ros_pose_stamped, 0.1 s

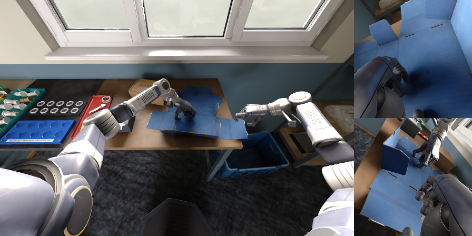R 562 -248 49, 2 27 -96, 6 96 27, 32, tips 15 15 110, 16 80 111, 6 44 74, -10 40 67, -21 39 60. L 576 46 2, -19 -8 -98, -33 95 -1, 33, tips 16 -14 108, 15 -80 110, 6 -44 74, -10 -40 66, -21 -39 60. Base. Head 10 50. Camera 105 13 574, 63 11 -77, 17 -99 0
right_pose: {position: {x: 0.5615, y: -0.2484, z: 0.0488}, orientation: {x: 0.032, y: 0.990, z: 0.135, w: 0.004}}
right_gripper: {position: 0.0323}
right_thumb: {thumb_x: 0.0155, thumb_y: 0.0146, thumb_z: 0.1096}
right_index: {index_x: 0.0156, index_y: 0.0801, index_z: 0.1107}
right_middle: {middle_x: 0.0061, middle_y: 0.0436, middle_z: 0.0742}
right_ring: {ring_x: -0.0101, ring_y: 0.0403, ring_z: 0.0665}
right_little: {little_x: -0.0214, little_y: 0.0392, little_z: 0.0596}
left_pose: {position: {x: 0.5760, y: 0.0463, z: 0.0020}, orientation: {x: 0.164, y: -0.981, z: 0.023, w: 0.099}}
left_gripper: {position: 0.0332}
left_thumb: {thumb_x: 0.0161, thumb_y: -0.0139, thumb_z: 0.1085}
left_index: {index_x: 0.0152, index_y: -0.0804, index_z: 0.1104}
left_middle: {middle_x: 0.0061, middle_y: -0.0436, middle_z: 0.0742}
left_ring: {ring_x: -0.0101, ring_y: -0.0402, ring_z: 0.0662}
left_little: {little_x: -0.0214, little_y: -0.0389, little_z: 0.0597}
base: {forward: 0.0000, left: 0.0000, turn_left: 0.000}
head: {pan: 0.173, tilt: 0.874}

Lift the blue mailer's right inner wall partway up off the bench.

right_pose: {position: {x: 0.5630, y: -0.2531, z: 0.0309}, orientation: {x: 0.033, y: 0.991, z: 0.126, w: 0.001}}
right_gripper: {position: 0.0329}
right_thumb: {thumb_x: 0.0155, thumb_y: 0.0144, thumb_z: 0.1097}
right_index: {index_x: 0.0159, index_y: 0.0801, index_z: 0.1105}
right_middle: {middle_x: 0.0061, middle_y: 0.0436, middle_z: 0.0743}
right_ring: {ring_x: -0.0102, ring_y: 0.0404, ring_z: 0.0657}
right_little: {little_x: -0.0211, little_y: 0.0392, little_z: 0.0597}
left_pose: {position: {x: 0.5737, y: 0.0472, z: -0.0145}, orientation: {x: 0.166, y: -0.981, z: 0.018, w: 0.104}}
left_gripper: {position: 0.0337}
left_thumb: {thumb_x: 0.0171, thumb_y: -0.0149, thumb_z: 0.1115}
left_index: {index_x: 0.0132, index_y: -0.0833, index_z: 0.1129}
left_middle: {middle_x: 0.0061, middle_y: -0.0436, middle_z: 0.0743}
left_ring: {ring_x: -0.0102, ring_y: -0.0403, ring_z: 0.0663}
left_little: {little_x: -0.0211, little_y: -0.0389, little_z: 0.0598}
head: {pan: 0.171, tilt: 0.874}
